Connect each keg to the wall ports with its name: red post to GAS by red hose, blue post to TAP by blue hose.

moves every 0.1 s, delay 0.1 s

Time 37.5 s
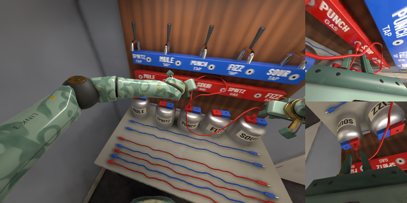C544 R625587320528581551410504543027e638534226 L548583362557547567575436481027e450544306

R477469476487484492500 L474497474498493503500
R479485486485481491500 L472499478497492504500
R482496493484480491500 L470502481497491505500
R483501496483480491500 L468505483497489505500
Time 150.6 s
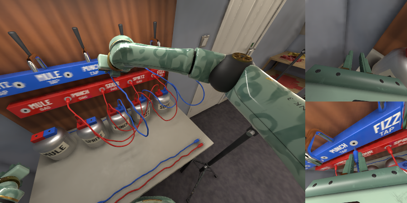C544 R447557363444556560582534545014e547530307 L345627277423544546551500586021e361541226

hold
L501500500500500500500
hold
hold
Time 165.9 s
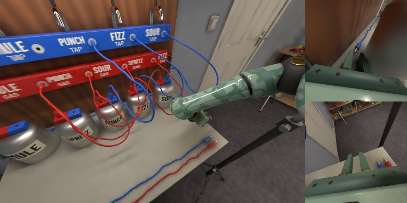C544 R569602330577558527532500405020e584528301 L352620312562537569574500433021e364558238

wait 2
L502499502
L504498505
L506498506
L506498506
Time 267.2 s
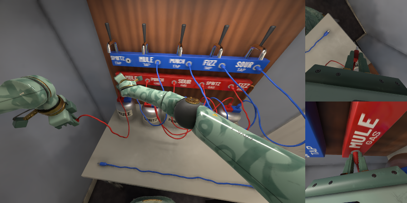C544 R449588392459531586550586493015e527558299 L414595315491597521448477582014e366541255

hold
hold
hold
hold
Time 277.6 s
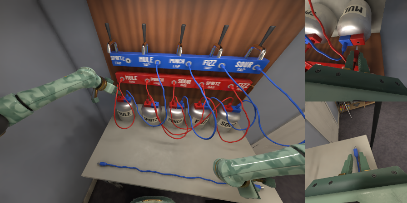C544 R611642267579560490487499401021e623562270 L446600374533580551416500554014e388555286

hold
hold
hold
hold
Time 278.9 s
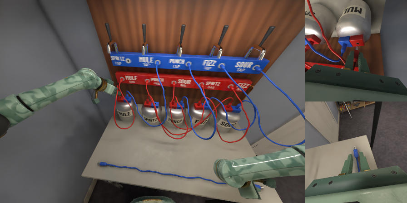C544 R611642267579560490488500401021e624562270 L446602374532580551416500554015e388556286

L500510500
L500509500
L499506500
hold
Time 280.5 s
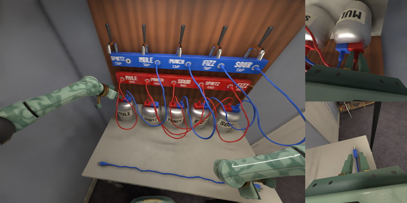C543 R611642267579560490488500401021e623562271 L446609375534578553416500554015e389560286

L499509500
L499503500
L500500500
L500498500
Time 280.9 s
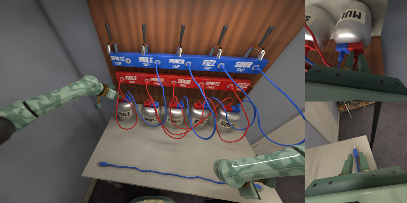C543 R611642267579560490488500401021e623562270 L446609374533579552416500554015e389560285

L500497500
hold
hold
L500499499
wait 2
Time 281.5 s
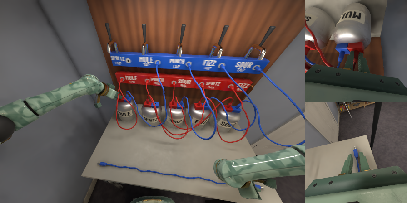C544 R611642267579560490488500401021e624562270 L446609374532580551416500554015e389559286

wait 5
L500499499500500500513
hold
hold
hold
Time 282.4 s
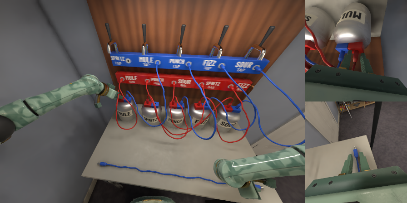C544 R611642267579560490488500401021e624562270 L446609374533580551416500554027e389559286

L499498499
L496489494
L491479488
L487469481500501501500
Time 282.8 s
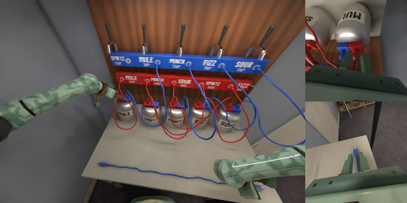C544 R611642267579560490488500401021e623562270 L445606372532580551416500554027e388558285

L485462476
L482456471498502502500
L480451467498503502500
L481449464497504503500
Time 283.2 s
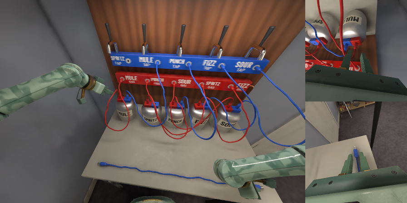C544 R611642267579560490488500401021e624562270 L438590362532581550417499555027e379551278

L485454462496506505500
L495470458493511510500
L506487456490516515500
L514500457488519517500
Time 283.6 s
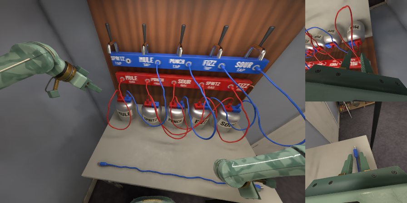C543 R611642267579560490488500401021e624562270 L434574345528587541424495565027e373542270

L517506459488519517500
L517508459488519518500
L515509460488519518500
L514513463488518519500
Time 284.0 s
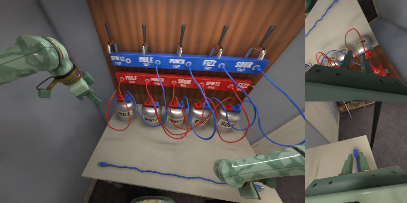C544 R611642267579560490488500401021e624562270 L440576328514597520446490584027e376537274

L511519467489517520500
L508527472490516521500
L504534477491515522500
L501542483493513524500
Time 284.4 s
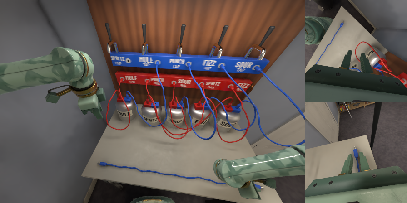C544 R611642267579560490488500401021e624562270 L444585316489599505470491595027e383533283

L499547487495512524500
L497551491496511524500
L496552492496510525500
L496554492497510525500
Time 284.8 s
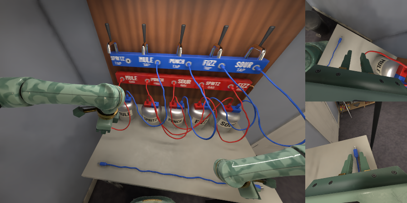C544 R611642267579560490488500401021e624562270 L443605311456590503490492599027e397537295

L497554488497510524493
L496552478497509521500e544536513
L496548468498508517500e539538506
L496542460499506512500e532535501
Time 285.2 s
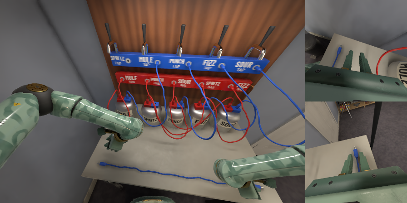C544 R611642267579560490488500401021e623562270 L441627304429570506506497600020e417548303

L496534459499504509500e527530498
L497524466499503506500
L498515478499502503500
L499508488
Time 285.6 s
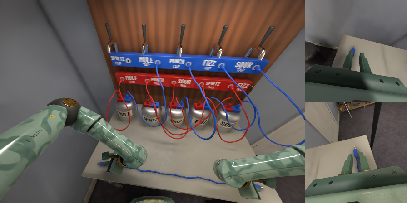C544 R611642267579560490488500401021e623562270 L440640289421561511513499599020e429562303

L500504494
L500501498500500500500
hold
hold
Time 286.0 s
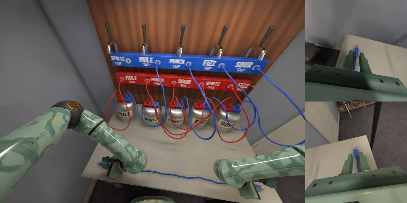C544 R611642267579560490488500401021e623562270 L440642287421561511513499599020e431564302

R501501500 L500501500
R505509501500499500500 L497508502500499500500
R509516502500497500500e503509490 L493516503
R512518502e504511486 L490519503500498500500
R513516501501498500500 L489516503
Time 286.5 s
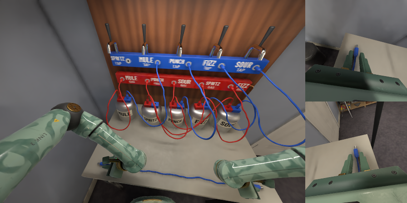C544 R613646267580560491489499401021e624564268 L439645288421560510512499599020e429567301

R513513499 L488512502
R512509499 L488509502
R507504499 L492504501
L497501500
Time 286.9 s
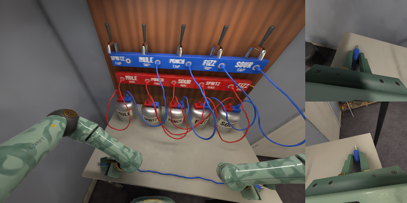C544 R618651267580560493491500400021e625566264 L434651289421560509511499599020e425571299

hold
R503501500500500500480 L499501500500500500480
hold
hold
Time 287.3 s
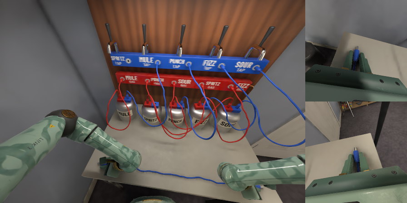C543 R619652267580560493491500400015e626566264 L433651289421561508510500599017e424571299

hold
hold
hold
R491496498498500501500 L501495504500503501500e499499500
R479490495495500501500 L502489506500506501500
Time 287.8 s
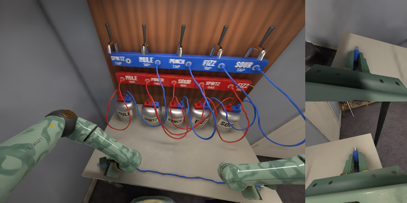C543 R619651267580560493491500400015e626566264 L433651289421560508511500599015e424571299

R464482493493500501500 L503481507499509502500
R454476492491500501500 L504476509498512503500
R448473491490501502500 L506471513498514503500
R446470491490502502500 L507467517498516504500
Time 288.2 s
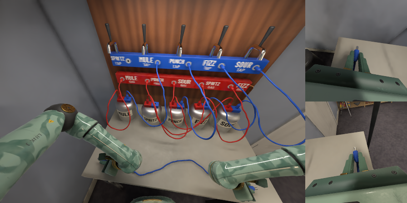C543 R603644264578561487492489401015e621567271 L435643292421559519525503597015e425566301

R446467494494505502500 L508466520498517504500
R448465498498509502500 L509467522497517504500e504474507
R449464503504514502500 L510468525498517504500e500476505
R450462508509518502500 L511468529498518504500e497477503
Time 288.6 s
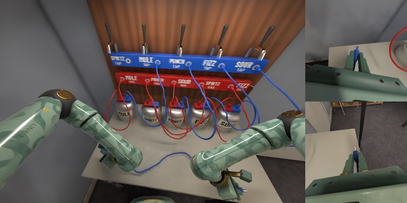C544 R581631263574564477484483403015e605563290 L438629301425556536548508588014e428554305

R451461511512521502500 L512468531498518504500e495476502
R452461512514522502500 L512469531498517504500e494474502
R453463513514522502500 L512469531498517504500
R454464514514522503500 L512469531498517504500e486481498
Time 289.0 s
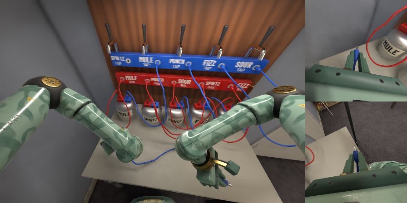C544 R560615267563571469456500410015e592549301 L443616314434554552567514573014e426544306

R455466515515522505500 L512469530498517503500e483484496
R458469516516521506500 L512470529498517503500e480488495
R461473518517520507500 L512468529498516503500e480489494
R465476521517519508500 L512468529499515503500e480490494
